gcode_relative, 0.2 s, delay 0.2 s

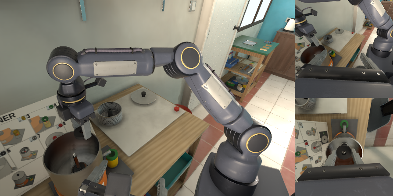R 579 -30 290, 0 0 -100, -91 41 0, 48. L 363 104 368, 12 -88 -47, -99 -6 -14, 110. Base. Camera 303 266 689, 19 -79 -59, -96 -27 5

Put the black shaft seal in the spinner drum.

T1 G91 G1 X2.8 Y7.0 Z-19.8 A0.0 B0.0 C0.0 S41.9
T2 G91 G1 X0.1 Y0.3 Z-0.1
